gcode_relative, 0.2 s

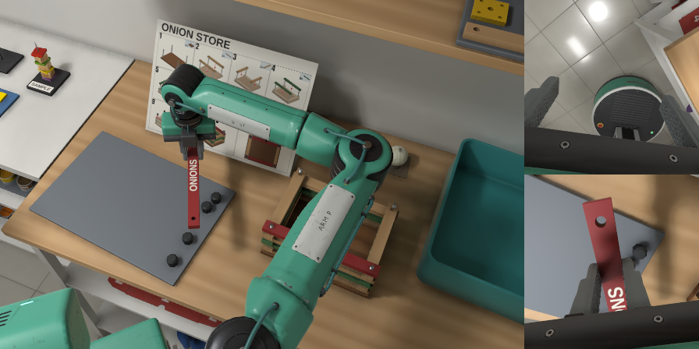R 589 -340 148, -1 1 -100, -32 -95 -1, 23. L 646 251 211, 0 0 -100, 0 -100 0, 110. Base. Camera -114 -180 1060, 52 -25 -81, -40 -91 2

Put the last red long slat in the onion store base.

T1 G91 G1 X-25.8 Y-37.0 Z6.7 A0.5 B0.1 C9.7 S0.0
T2 G91 G1 X0.1 Y-0.3 Z0.0
